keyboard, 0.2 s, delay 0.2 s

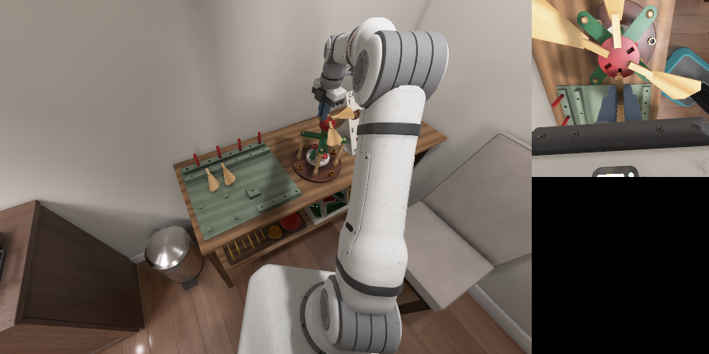R 209 483 660, 0 100 0, 52 0 -86, 9. Camera 776, 0 79 61, 100 0 0

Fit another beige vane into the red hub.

> f1 s1 x8
